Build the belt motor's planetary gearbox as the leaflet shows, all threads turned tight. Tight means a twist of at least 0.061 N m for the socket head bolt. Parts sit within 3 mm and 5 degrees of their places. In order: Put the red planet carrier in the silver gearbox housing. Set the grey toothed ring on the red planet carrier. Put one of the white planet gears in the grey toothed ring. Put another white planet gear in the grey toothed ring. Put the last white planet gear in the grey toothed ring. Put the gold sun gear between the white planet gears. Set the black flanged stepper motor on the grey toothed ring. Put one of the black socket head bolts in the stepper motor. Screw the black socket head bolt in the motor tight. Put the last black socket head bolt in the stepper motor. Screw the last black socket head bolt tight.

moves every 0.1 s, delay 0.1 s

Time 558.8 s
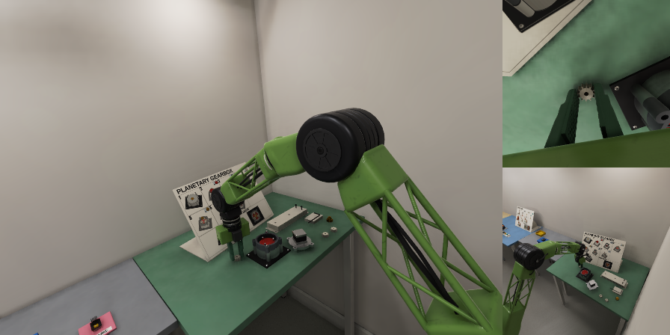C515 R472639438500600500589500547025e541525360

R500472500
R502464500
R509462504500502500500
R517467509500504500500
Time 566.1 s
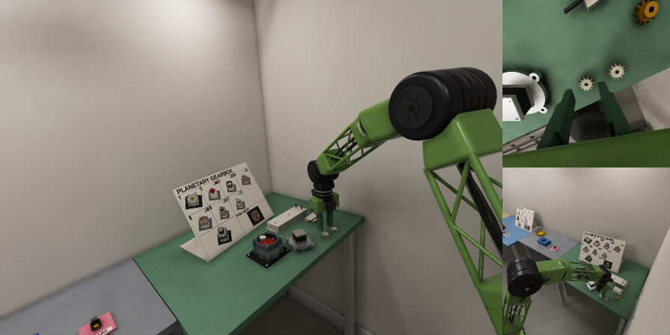C515 R560633462500600500589500545037e589513365

hold
R500502500500503500500
R500503500500506500500
R500505500500510500500
R500506500500513500500
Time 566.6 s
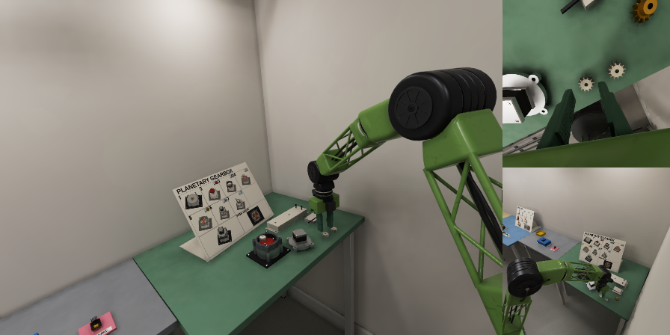C515 R560634462500600500592500539037e589513366

R500508500499512500500
R500509500499509500500
R500512500
R500513500
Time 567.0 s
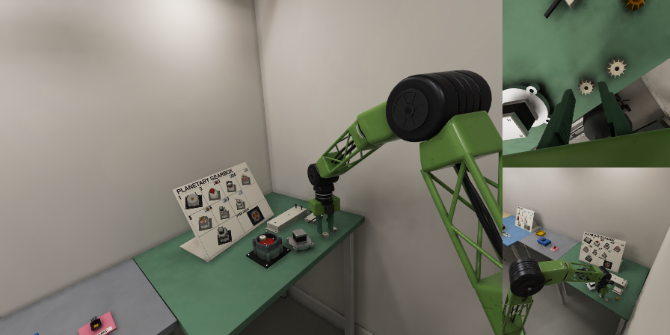C515 R560637462500600499597500526037e588514367

R500509500
hold
R500500500
hold
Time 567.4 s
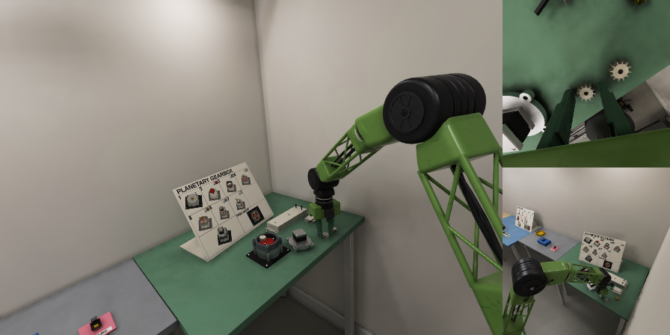C515 R560640462500600499597500525037e588515369

R500500500500500500463
R500500500
hold
hold
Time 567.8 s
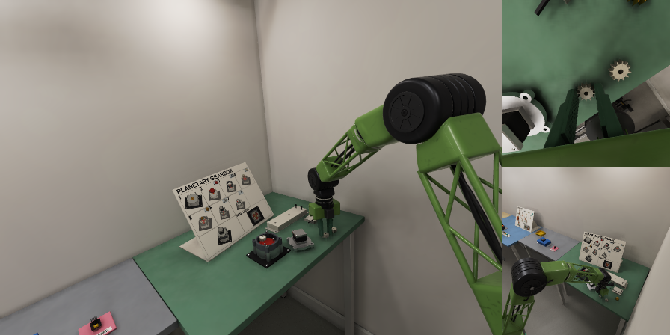C515 R560640462500600499597500525026e588515369

hold
hold
R500499500
R500491500
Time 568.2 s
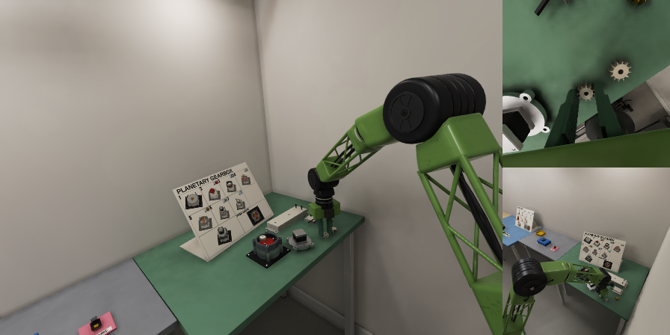C515 R560640462500600499597500525025e588515369

R500481500
R500469500
R497462499
R485462496
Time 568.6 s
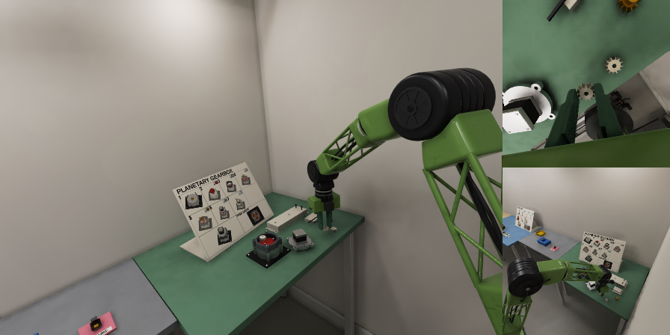C515 R560631462500600500597500525025e589513366

R471472491500499500500
R458484487500498500500
R452493485500497500500
R448498485
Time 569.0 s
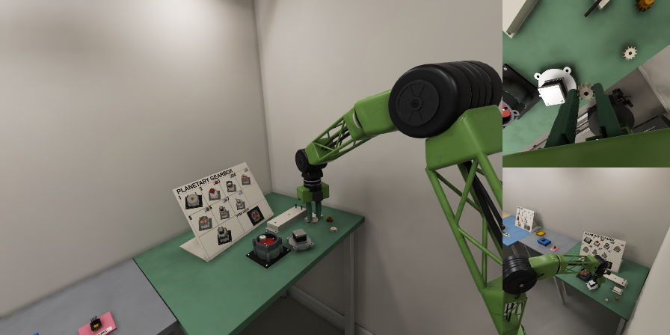C515 R546620458500600500596500527025e585510360

R447498484500498500500
R447498483500497501500
R448498484500497501500
R450499485
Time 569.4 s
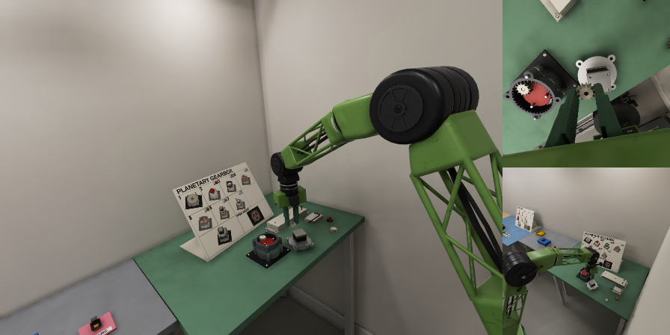C515 R524619451500600500595500530025e575511357

R455501486499498500500
R469505491
R483508495
R494507498
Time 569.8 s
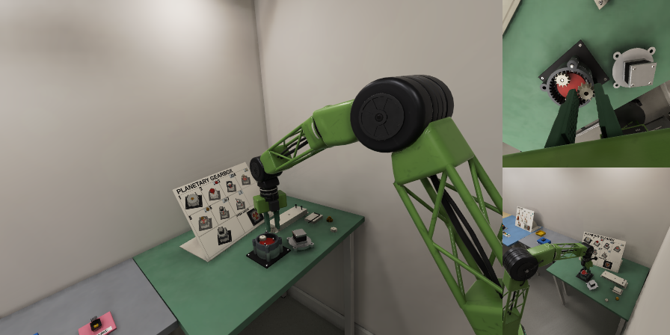C515 R508620447501600499595500532025e566514357

R498503499
hold
hold
R501503498
R502505495
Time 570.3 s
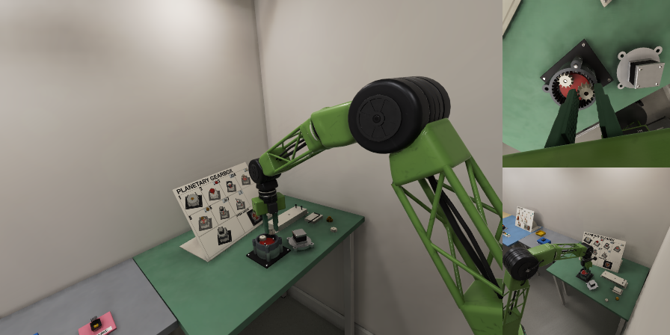C515 R507622446500600499595500532025e565514357

R502505494
R502504495501501500500
hold
hold
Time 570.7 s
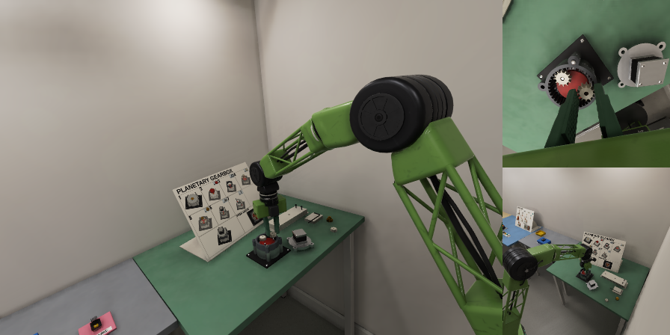C515 R507624444500600500595500532025e566514356

R500500500
hold
hold
R500502500
R500504500
